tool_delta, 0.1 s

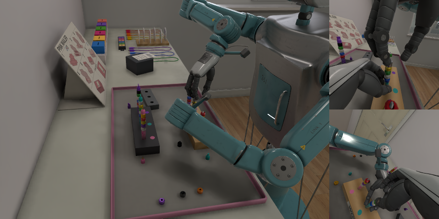R 128 385 711, 0 100 -1, -82 -1 -57, 26, tips 15 26 124, 24 67 125, 6 67 125. L 119 482 724, 61 67 43, 57 0 -82, 12, tips 15 -34 125, 22 -60 126, 5 -62 125. Base. Camera 547, 1 54 84, 100 -3 0

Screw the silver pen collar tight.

R542500496500500490501t500499500i500500500m500500500 L501501491500500500514t500508500i501493500m500493500
